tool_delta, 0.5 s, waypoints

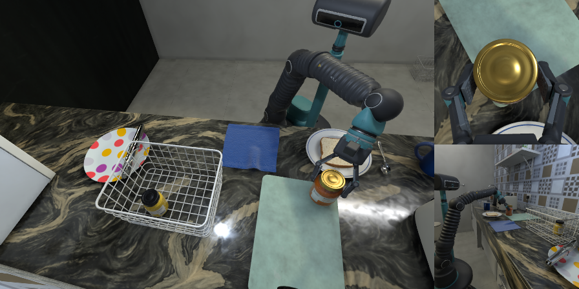R 247 555 258, -46 73 -51, -75 0 67, 71. Camera 636, -8 79 60, 99 10 0

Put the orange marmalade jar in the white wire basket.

R547532465499501501490
